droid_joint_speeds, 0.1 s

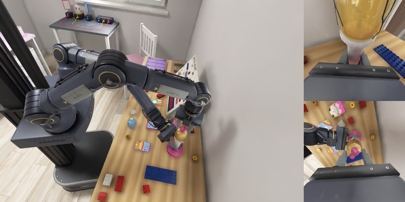R joints -4 54 -20 52 -4 73 119, 631 -286 221, -1 0 -100, 81 -58 -1, 46. L joints -29 98 -1 45 132 19 21, 640 -298 53, 53 -74 -41, -81 -59 0, 33. Torso joints 553. Base. Camera 368 -629 794, 18 67 -72, 98 -17 8

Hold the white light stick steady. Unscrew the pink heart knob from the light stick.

[-0.14, 0.12, -0.41, -0.11, 0.36, 0.13, 1.86, 0.58, 0.00, 0.00, 0.00, 0.00, -0.01, 0.00, 0.01, 1.00, 0.000, 0.000, 0.000, 0.00]
